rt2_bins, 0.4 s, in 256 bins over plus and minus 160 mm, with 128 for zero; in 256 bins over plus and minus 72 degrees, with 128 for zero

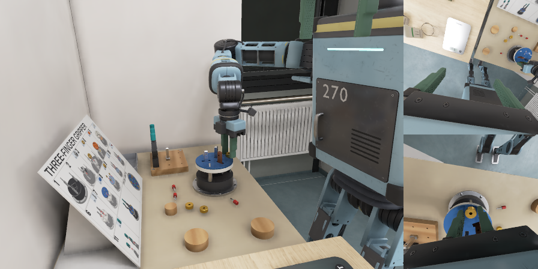R 347 -210 117, 1 0 -100, -28 96 0, 31. L 334 184 484, 0 0 -100, 0 -100 0, 110. Base. Camera 663 553 473, -26 -91 -33, -96 29 -4

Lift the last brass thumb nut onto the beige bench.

0 128 128 128 129 128 41 184 128 128 128 128 128 128 0 128 128 128
